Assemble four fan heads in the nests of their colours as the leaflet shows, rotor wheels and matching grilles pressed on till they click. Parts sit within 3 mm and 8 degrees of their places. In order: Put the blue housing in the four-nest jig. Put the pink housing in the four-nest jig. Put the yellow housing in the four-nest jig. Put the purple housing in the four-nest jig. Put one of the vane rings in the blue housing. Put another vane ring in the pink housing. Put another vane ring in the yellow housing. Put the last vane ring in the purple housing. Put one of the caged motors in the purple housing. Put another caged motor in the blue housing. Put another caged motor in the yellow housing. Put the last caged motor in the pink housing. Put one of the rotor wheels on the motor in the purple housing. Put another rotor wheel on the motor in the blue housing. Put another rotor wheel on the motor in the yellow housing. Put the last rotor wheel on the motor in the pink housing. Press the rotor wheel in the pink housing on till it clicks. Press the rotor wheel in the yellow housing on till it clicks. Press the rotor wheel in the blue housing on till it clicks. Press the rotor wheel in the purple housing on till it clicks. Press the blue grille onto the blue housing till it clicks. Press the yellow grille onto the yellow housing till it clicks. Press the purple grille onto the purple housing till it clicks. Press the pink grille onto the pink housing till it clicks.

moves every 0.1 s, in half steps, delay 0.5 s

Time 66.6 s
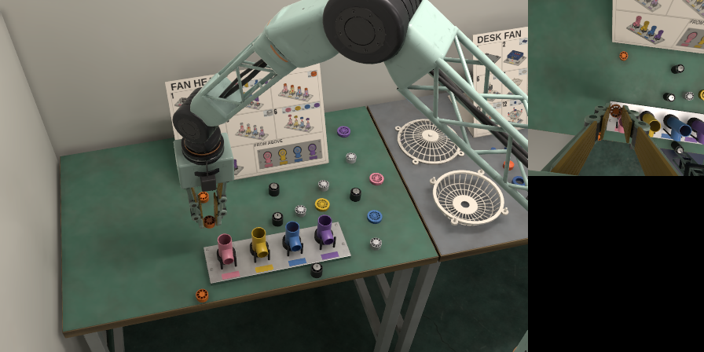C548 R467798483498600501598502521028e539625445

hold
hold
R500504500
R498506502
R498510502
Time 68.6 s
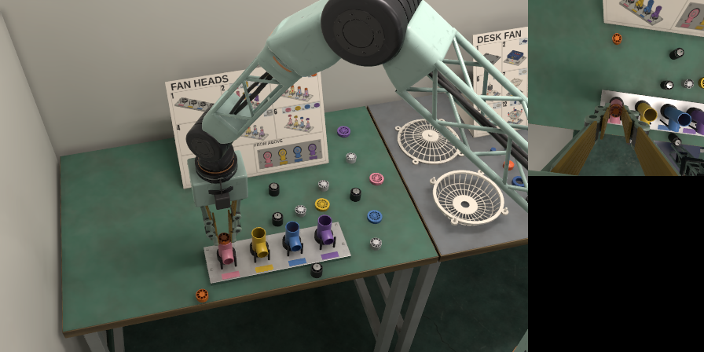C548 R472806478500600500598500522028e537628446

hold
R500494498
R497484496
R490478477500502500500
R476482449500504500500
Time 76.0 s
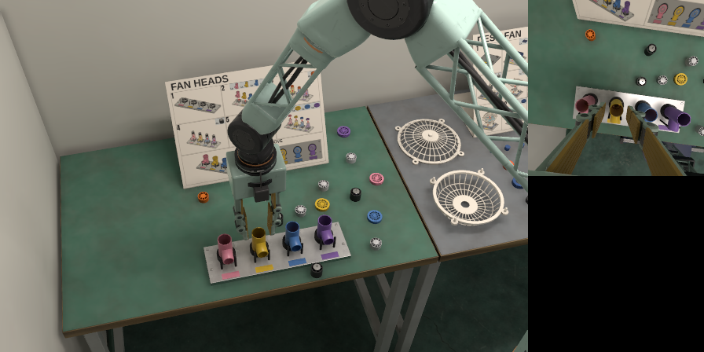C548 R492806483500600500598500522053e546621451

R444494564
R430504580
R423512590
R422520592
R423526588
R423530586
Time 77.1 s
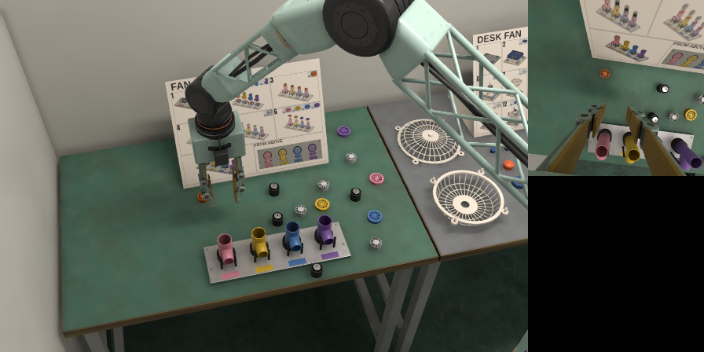C548 R467806512502600498598498522053e537645467

R495530507
R498516502
hold
hold
hold
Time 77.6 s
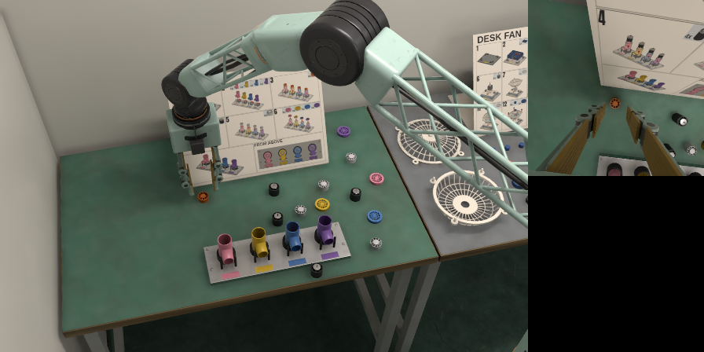C548 R454817526502600498598499522053e531664473

hold
R500508500
R500516500
R500522500
R500522498
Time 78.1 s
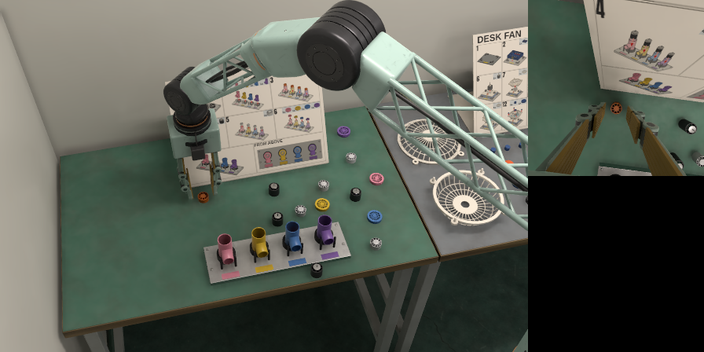C548 R454820527500600500598500522053e531664473

R500518498
R500512500
hold
hold
hold
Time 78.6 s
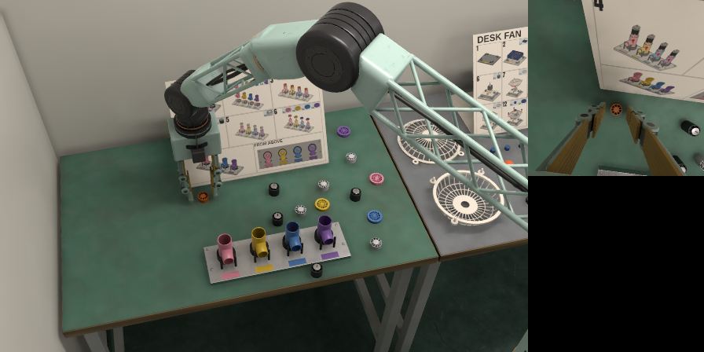C548 R454823527500600500598500522053e530667474

R500500500500500500471
hold
hold
hold
hold
hold
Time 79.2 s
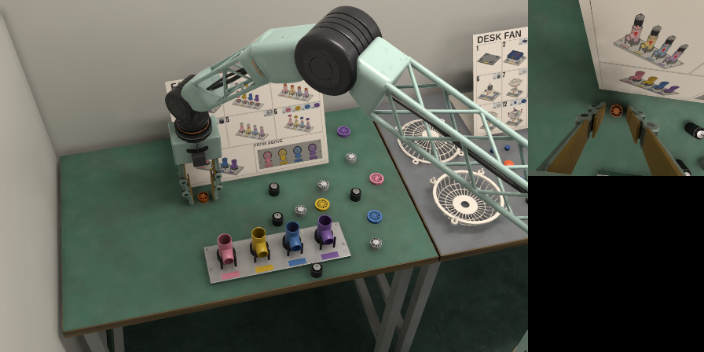C548 R454825527500600500598500522053e530667474

R500492500500500500494
R502480500
R511460494
R526440488
R553432477
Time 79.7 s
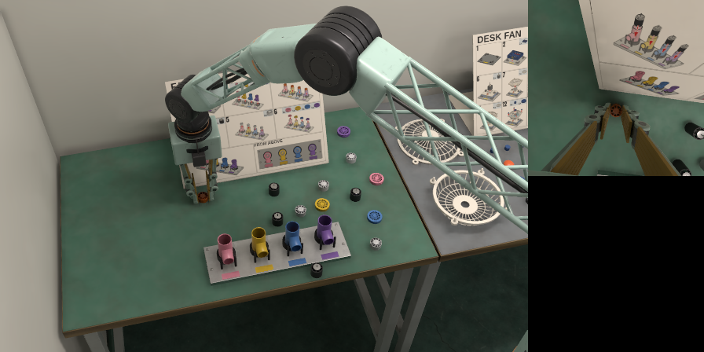C548 R454826527500600500598500522028e530668474

R583436464
R600448457
R610456452
R612466451
R614474451
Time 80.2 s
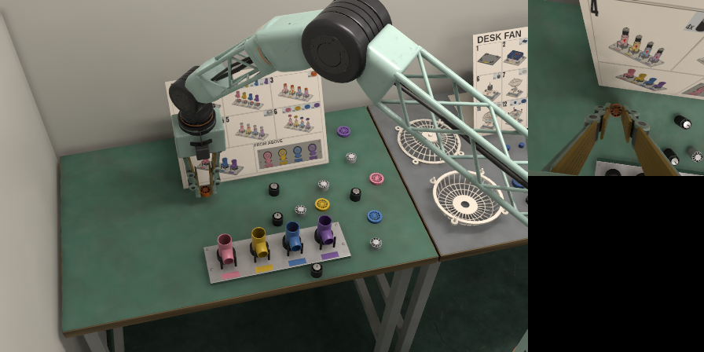C548 R460814524499600501598501522028e535653471

R615478449
R613480449
R614484451
R614488451497500494500
R606492452
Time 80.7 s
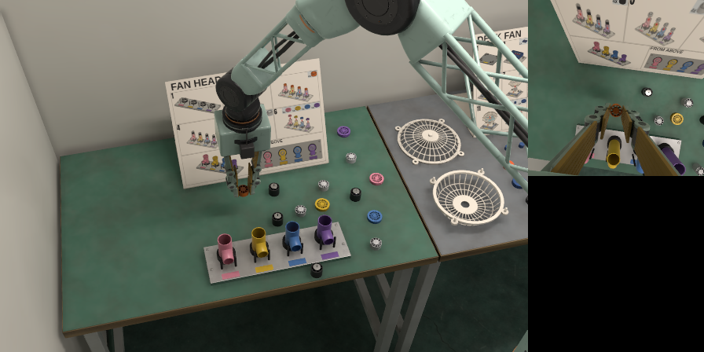C548 R489803511497600501598502522028e551626466

R596496458
R580502467
R561510474
R540514481
R521518491
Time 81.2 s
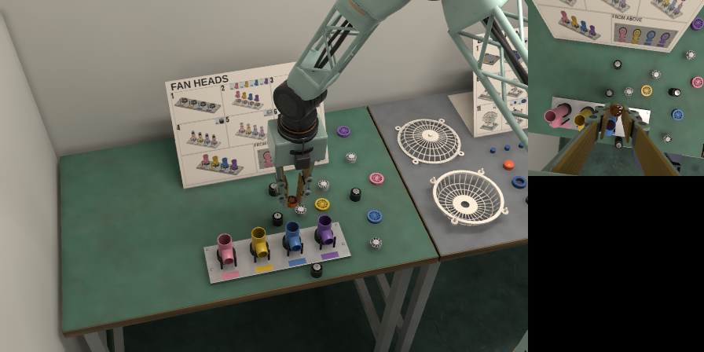C548 R519798498497600502598502522028e565610461

R508516497
R502508500
hold
hold
hold
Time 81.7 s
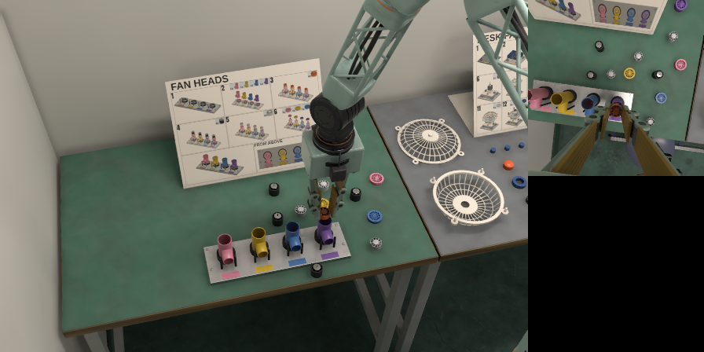C548 R534801491499600500598501522028e569607462

R500502500
R498506502
R498510502
R500510500
R500510500
R500510500
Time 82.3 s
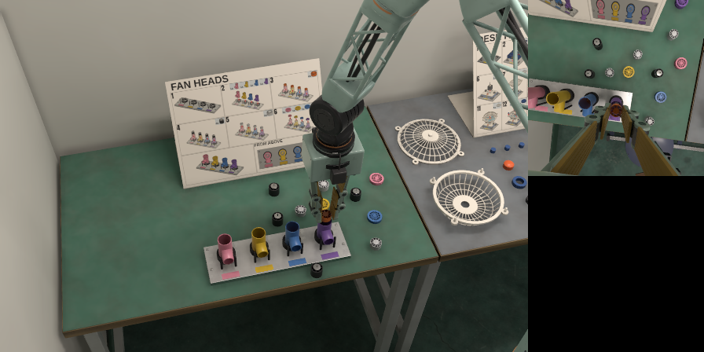C548 R534802491500600500598500522028e568608462

R500510500
R502510500
R500508500
hold
hold
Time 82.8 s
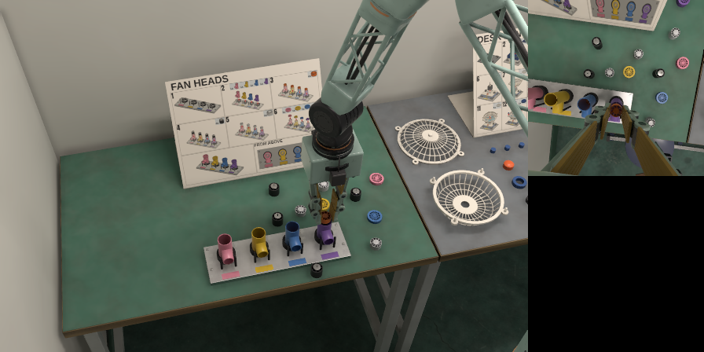C548 R534804492500600500598500522028e567610463

hold
R500500500500500500524
hold
hold
hold
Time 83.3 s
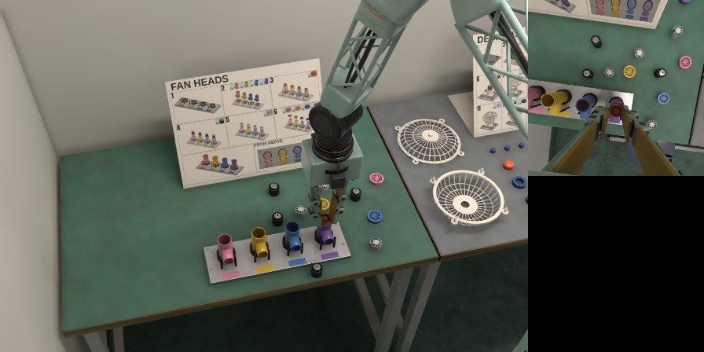C548 R534806492500600500598500522028e566611464

hold
hold
R502494502
R505482507
R518478525
R537486555
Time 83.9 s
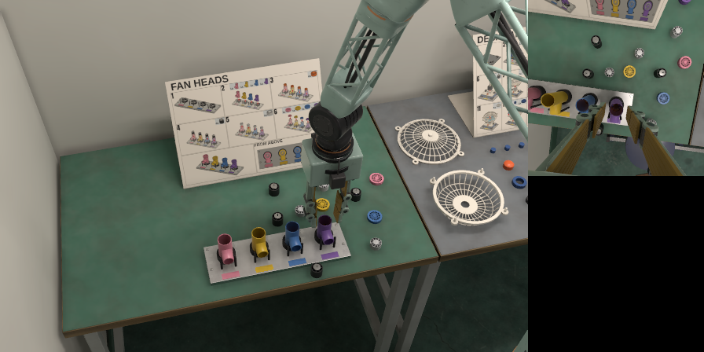C548 R534806492500600500598500522053e566611464

R556500582
R569512598
R571522600
R564530593
R553534574
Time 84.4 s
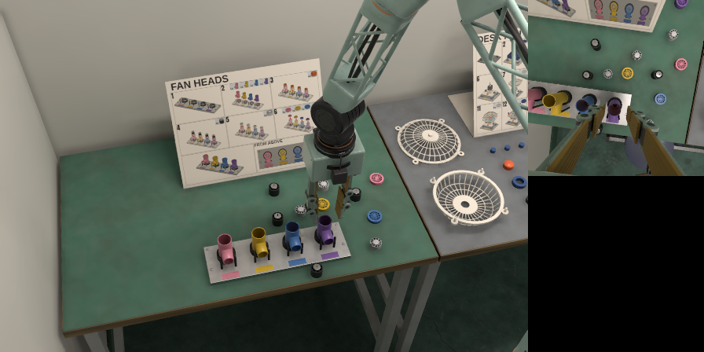C548 R537802495500600500598500522053e571609467

R537536555
R524534533
R510526515
R503518504
hold
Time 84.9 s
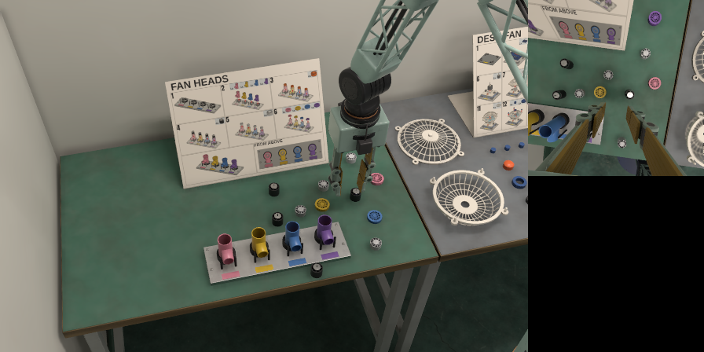C548 R554807521499600498598501522053e584615486

hold
hold
hold
R500512500
R498524500
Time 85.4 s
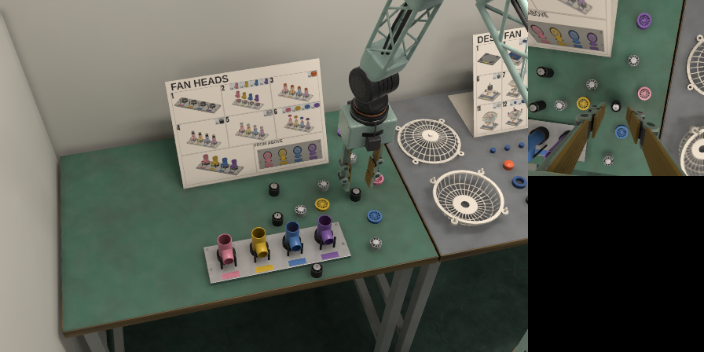C548 R558814527500600499598500522053e584620491

R498532500
R500530500
R500522502
R500514500
R500506498
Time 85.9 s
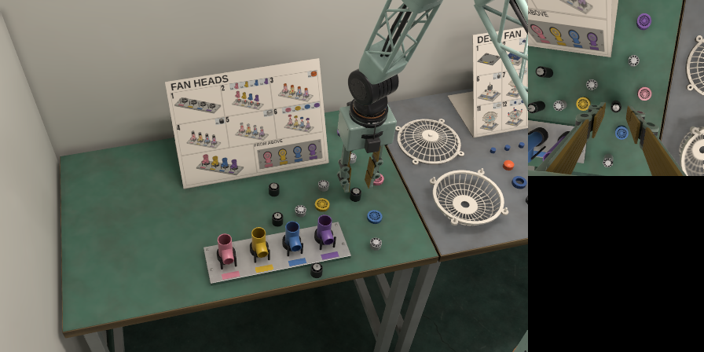C548 R558816527500600500598500522053e583622492

R500502500
hold
R500500500
R500500500500500500471
hold
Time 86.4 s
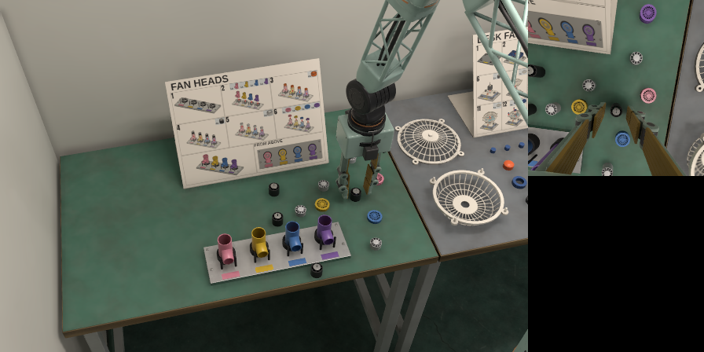C548 R558822527500600500598500522053e581626494

R500500500
hold
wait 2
R500498500
R500488500
R498470498
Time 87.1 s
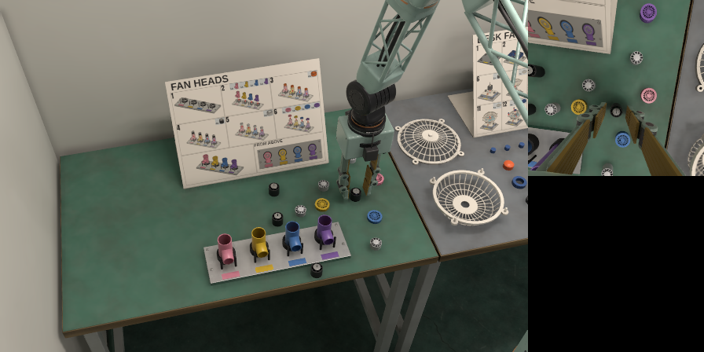C548 R558822527500600500598500522037e581626495

R492444489
R484426476
R468420451
R452426427
R439440411
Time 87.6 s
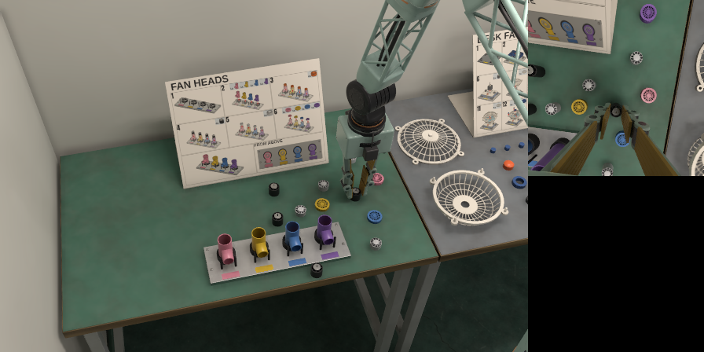C548 R558820527500600500598500522028e582624493

R436454407
R439470413
R447482422
R457498436
R468508451
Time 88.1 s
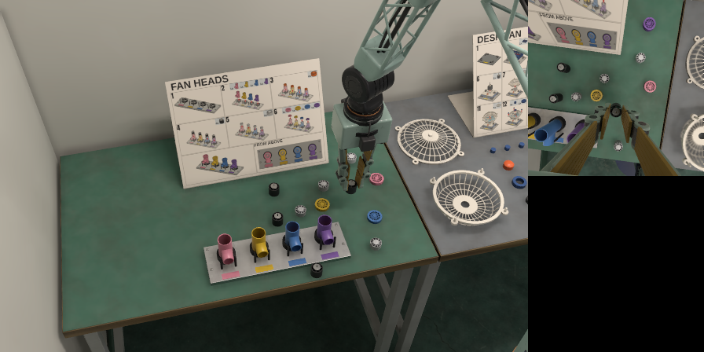C548 R550801515500600502598500521028e580608474

R481516473
R492518491
R498512500
R500504500
hold
